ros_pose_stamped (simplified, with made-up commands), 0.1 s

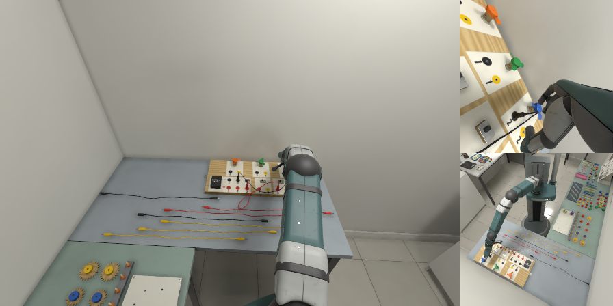R 691 -447 86, -1 -34 -94, 97 -23 7, 34, tips 15 13 109, 15 80 111, 6 45 77. Base. Camera 19 142 873, 72 -29 -63, -37 -93 0
pose: {position: {x: 0.6910, y: -0.4475, z: 0.0863}, orientation: {x: 0.777, y: 0.606, z: -0.109, w: 0.131}}
gripper: {position: 0.0343}
thumb: {thumb_x: 0.0154, thumb_y: 0.0135, thumb_z: 0.1093}
index: {index_x: 0.0154, index_y: 0.0803, index_z: 0.1106}
middle: {middle_x: 0.0062, middle_y: 0.0452, middle_z: 0.0770}
base: {forward: 0.0000, left: 0.0000, turn_left: 0.000}

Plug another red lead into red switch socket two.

pose: {position: {x: 0.6639, y: -0.4537, z: 0.1137}, orientation: {x: 0.844, y: 0.529, z: -0.059, w: 0.068}}
gripper: {position: 0.0341}
thumb: {thumb_x: 0.0151, thumb_y: 0.0137, thumb_z: 0.1092}
index: {index_x: 0.0154, index_y: 0.0806, index_z: 0.1107}
middle: {middle_x: 0.0062, middle_y: 0.0433, middle_z: 0.0747}
base: {forward: -0.0001, left: 0.0000, turn_left: 0.000}
